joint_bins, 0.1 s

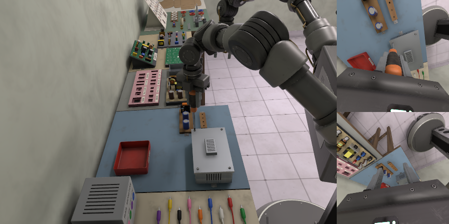R joints -33 125 40 100 -69 43 49, 478 -412 232, 4 34 -94, -99 12 0, 55. L joints 133 -14 -130 74 -49 52 -107, 543 -40 218, 0 0 -100, -94 34 -1, 29. Torso joints 626. Camera 372 720 782, 27 -74 -61, -96 -27 -10

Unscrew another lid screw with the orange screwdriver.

128 128 128 128 128 128 128 128 122 129 139 122 107 122 154 1 128
